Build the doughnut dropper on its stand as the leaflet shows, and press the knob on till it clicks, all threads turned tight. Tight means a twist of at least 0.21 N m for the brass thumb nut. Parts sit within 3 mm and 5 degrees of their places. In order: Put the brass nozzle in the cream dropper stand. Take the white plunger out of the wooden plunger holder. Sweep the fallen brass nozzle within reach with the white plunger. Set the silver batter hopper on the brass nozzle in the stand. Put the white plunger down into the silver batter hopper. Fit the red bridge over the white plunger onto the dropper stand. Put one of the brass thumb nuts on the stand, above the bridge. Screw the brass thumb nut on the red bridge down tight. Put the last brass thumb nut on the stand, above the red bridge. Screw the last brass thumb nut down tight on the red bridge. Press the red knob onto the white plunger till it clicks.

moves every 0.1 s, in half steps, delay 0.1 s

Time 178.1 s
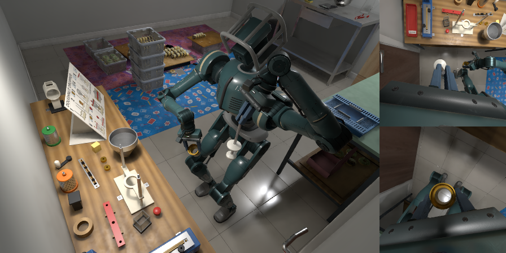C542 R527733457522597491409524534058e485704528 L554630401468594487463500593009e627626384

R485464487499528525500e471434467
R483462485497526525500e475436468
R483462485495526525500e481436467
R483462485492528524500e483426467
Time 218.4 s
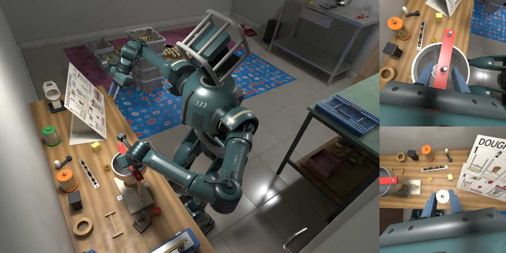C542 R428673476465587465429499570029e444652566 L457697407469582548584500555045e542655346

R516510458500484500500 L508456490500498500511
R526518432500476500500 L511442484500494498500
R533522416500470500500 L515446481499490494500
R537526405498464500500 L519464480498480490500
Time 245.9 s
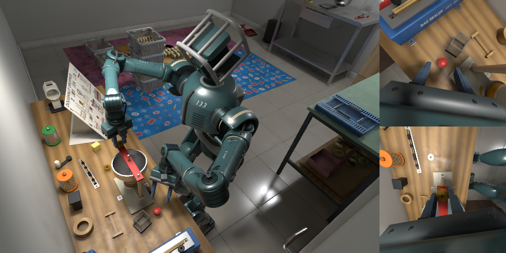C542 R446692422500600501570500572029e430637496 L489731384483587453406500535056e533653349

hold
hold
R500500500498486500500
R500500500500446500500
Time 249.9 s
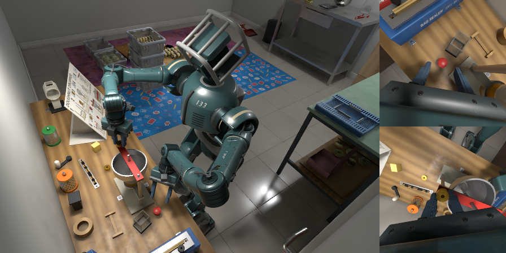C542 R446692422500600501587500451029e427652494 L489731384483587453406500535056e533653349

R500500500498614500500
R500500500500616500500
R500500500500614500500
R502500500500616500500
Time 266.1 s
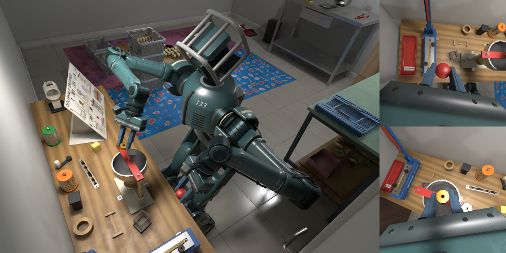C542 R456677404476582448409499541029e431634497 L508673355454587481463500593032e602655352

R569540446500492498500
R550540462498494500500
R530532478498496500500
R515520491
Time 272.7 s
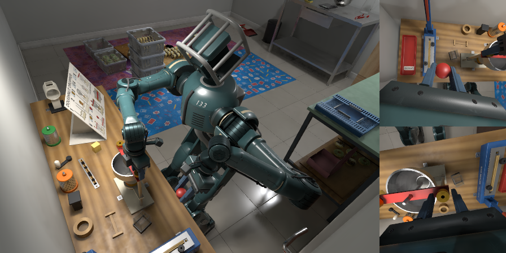C542 R470691386501600501577500436042e451648458 L508673355454587481463500593032e602655352

R500500500500424500500
R500500500500466500500
hold
R500500500500500500460
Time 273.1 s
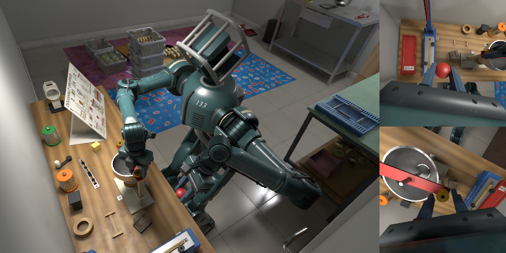C542 R470691386500600500594500465042e451648458 L508673355454587481463500593032e602655352

R500500500500500500460
R500500500500500500460
hold
R500500500500502500500
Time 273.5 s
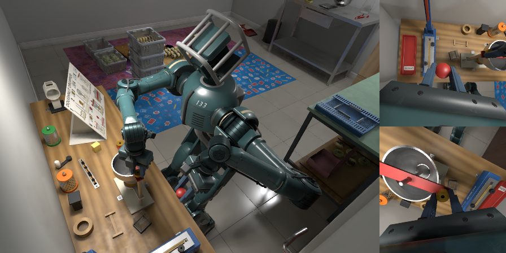C542 R470691386500600501594500465029e451648458 L508673355454587481463500593032e602655352

R500502500500534500500
R500502500500578500500
R500502500502606500500
R500502500502612500500
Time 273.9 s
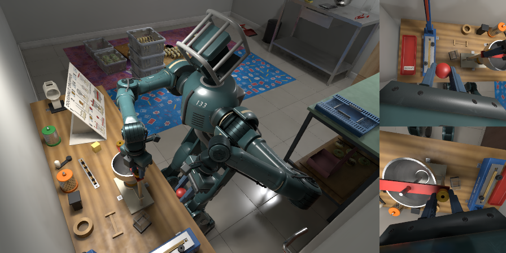C542 R470691386501600501568500426029e451647458 L508673355454587481463500593032e602655352

R500502500500614502500
R500502500500616502500
R500502500502614502500
R500502500502616500500
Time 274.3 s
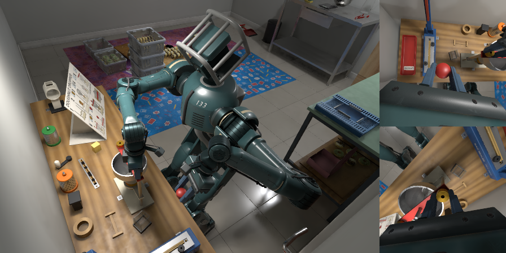C542 R470691386500600500501500400029e451647458 L508673355454587481463500593032e602655352

R500502500502614500500
R500502500502616500500
R500502500502614500500
R500502500502614500500
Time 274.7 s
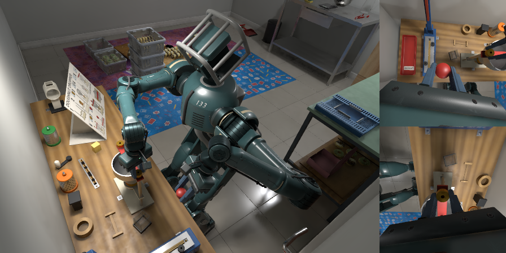C542 R470691386500600500421500439029e451645458 L508673355454587481463500593032e602655352

R500502500502616500500
R500502500502614500500
R500502500502616500500
R500502500502616500500
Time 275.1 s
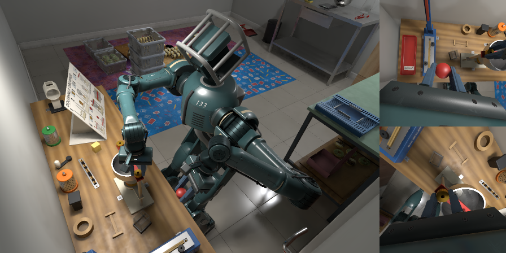C542 R470691386500600501402500519029e451643458 L508673355454587481463500593032e602655352

R500502500502614500500
R500502500500616500500
R500502500500616500500
R502502500500616500500
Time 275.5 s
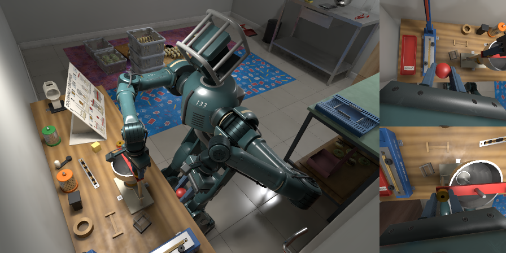C542 R470691386501600501448500586029e452641458 L508673355454587481463500593032e602655352

R502502500502616502500
R502502500502614500500
R502502500500614500500
R502502500502614502500
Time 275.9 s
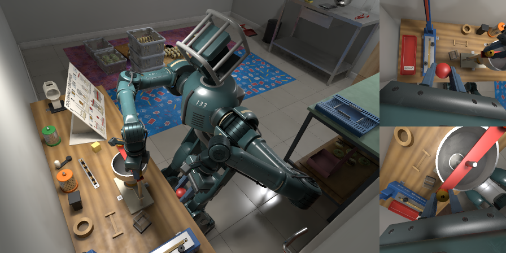C542 R470691386500600500530500595029e452639459 L508673355454587481463500593032e602655352

R502502500502586500500
R502502500500548500500
R502502500500518500500
hold
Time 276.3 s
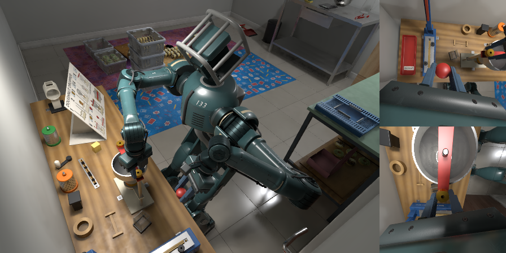C542 R470691386500600501566499575029e453638459 L508673355454587481463500593032e602655352

hold
R502502500500500500513
hold
R500500500
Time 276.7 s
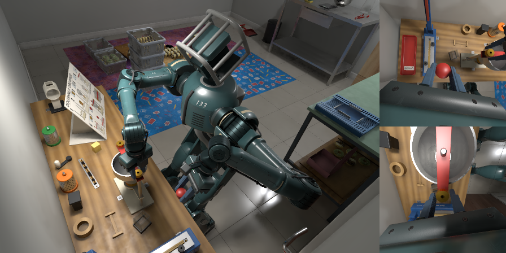C542 R470692386500600501567499574041e453638459 L508673355454587481463500593032e602655352

hold
R500498500500498500500
R500500500500468500500
R500500500500424500500
R498500500500396498500
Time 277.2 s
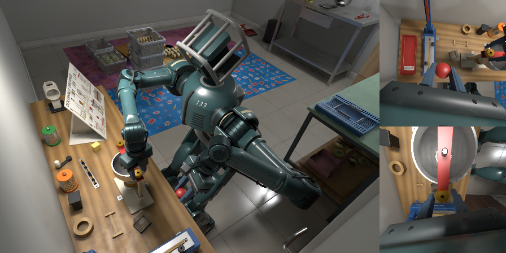C542 R470692386500600501554499584042e453639459 L508673355454587481463500593032e602655352

R498498500500390498500
R500500500500392500500
R500500500500390500500
R500500500500390500500
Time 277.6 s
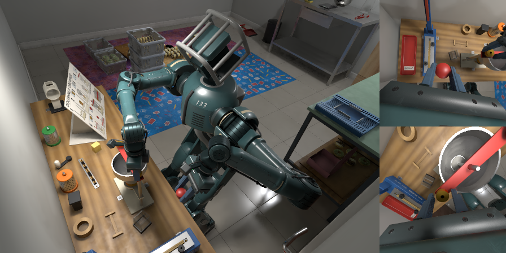C542 R470692386500600501477499597042e452641458 L508673355454587481463500593032e602655352

R500500500500390500500
R500500500500390498500
R502500500500388498500
R500500500498390500500
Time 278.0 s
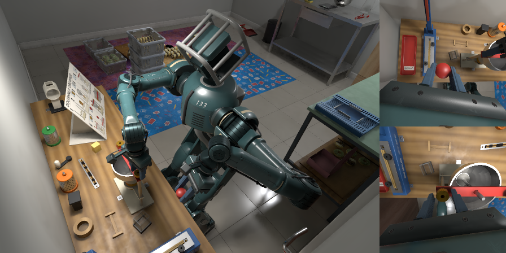C542 R470691386501600501414500551042e452643458 L508673355454587481463500593032e602655352

R500500500498390500500
R500500500500390498500
R500502500500390498500
R500500500500388500500
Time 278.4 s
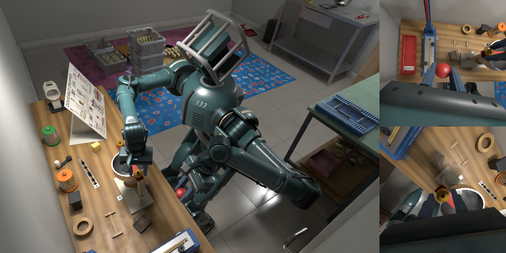C542 R470691386501600501404501474042e451645458 L508673355454587481463500593032e602655352

R500500500500390500500
R500500500500390500500
R500500500500390500500
R500500500500390498500
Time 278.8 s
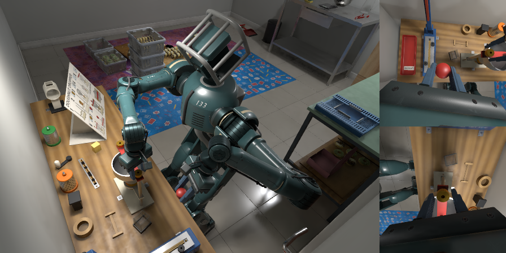C542 R470691386500600501453501412042e451646458 L508673355454587481463500593032e602655352

R500500500500390498500
R500500500500388500500
R500500500500390500500
R500500500500390500500
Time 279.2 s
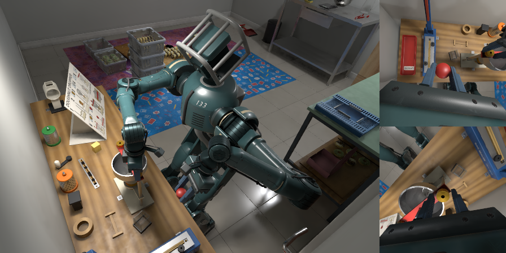C542 R470691386500600501531501405042e451647457 L508673355454587481463500593032e602655352

R500500500500390498500
R500500500500390498500
R500500500500392500500
R500500500500422500500
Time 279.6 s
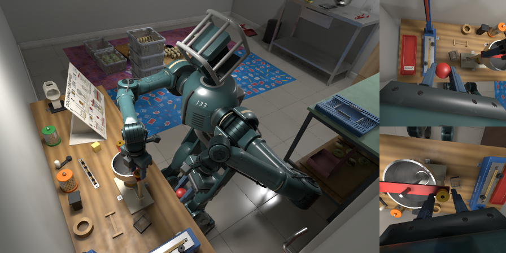C542 R470691386501600501590500456042e451648457 L508673355454587481463500593032e602655352

R500500500500464500500
hold
R500500500500500500460
R500500500500502500460
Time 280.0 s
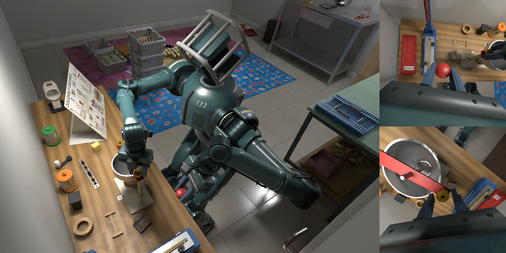C542 R470691386500600501598500480042e451648457 L508673355454587481463500593032e602655352

R500500500500500500460
hold
R500500500500502500500
R500500500500534500500
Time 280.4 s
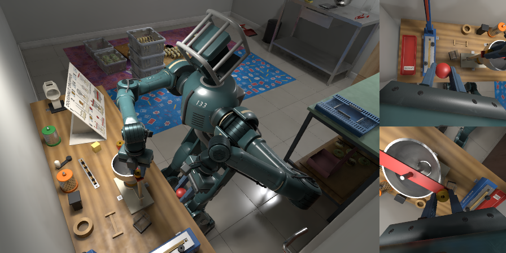C542 R470691386500600501598500480029e451648457 L508673355454587481463500593032e602655352

R500500500500578500500
R500500500500606500500
R500500500500612502500
R500500500500614502500
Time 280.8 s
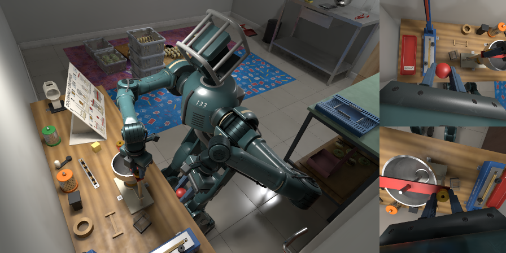C542 R470691386501600501572500430029e451647458 L508673355454587481463500593032e602655352

R500500500500616502500
R500500500500616502500
R500500500502616500500
R500500500502616500500
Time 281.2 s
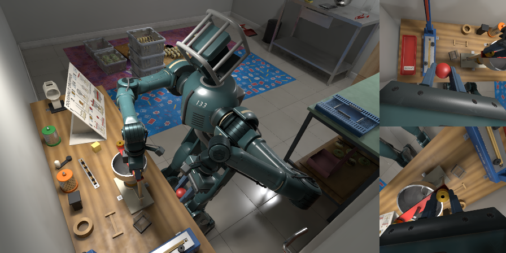C542 R470691386500600500496500400029e451646458 L508673355454587481463500593032e602655352

R500500500502614502500
R500500500502614502500
R500500500502616500500
R500500500500614500500
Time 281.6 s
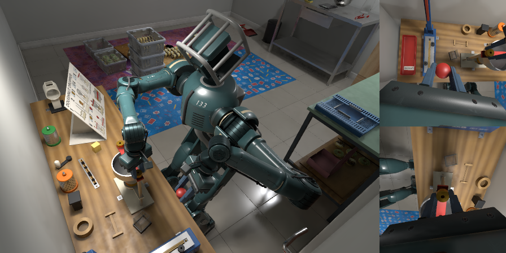C542 R470692386500600501423500436028e451645458 L508673355454587481463500593032e602655352

R500500500502614500500
R500500500502616500500
R500500500500616500500
R500500502500614500500
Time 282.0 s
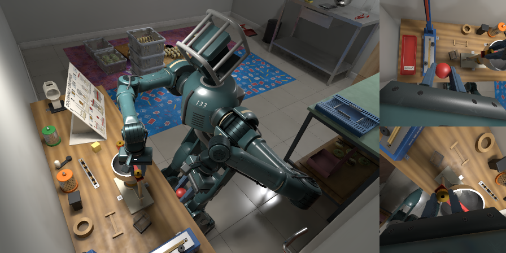C542 R470692386500600501401500515028e451643458 L508673355454587481463500593032e602655352

R500500502502614500500
R500500500502616500500
R502500500502614502500
R502500500500616502500
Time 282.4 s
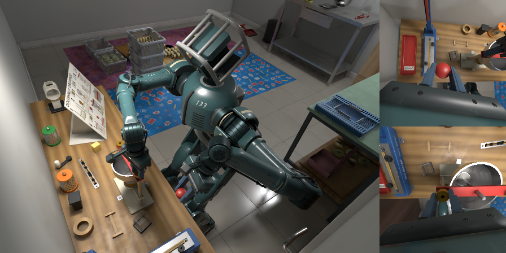C542 R470692386501600501445500583028e452642458 L508673355454587481463500593032e602655352

R502500500500614502500
R502500500502614502500
R502500500502614500500
R502500500502602500500
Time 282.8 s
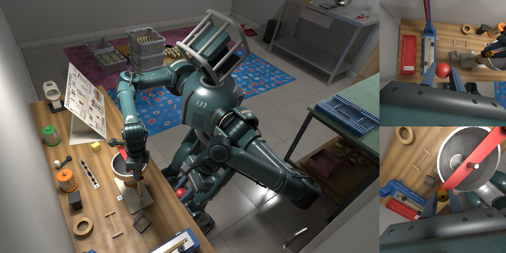C542 R470692386500600501524499597028e452639459 L508673355454587481463500593032e602655352

R502500500502582500500
R502500500500550500500
R502500500500522500500
hold
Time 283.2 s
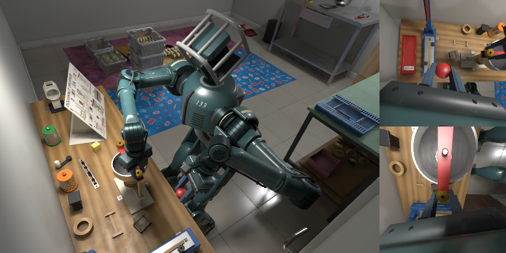C542 R470692386500600500568500573028e453638459 L508673355454587481463500593032e602655352

hold
R502500500502498500514
hold
hold
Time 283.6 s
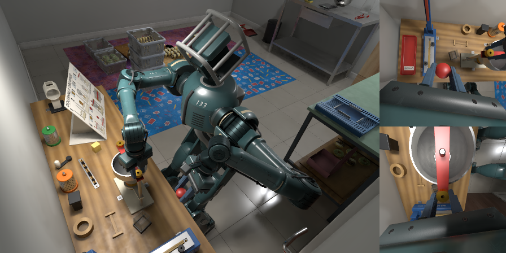C542 R470692386500600501569499573034e453638459 L508673355454587481463500593032e602655352

hold
hold
R498500500500468500500
R498500500498424500500
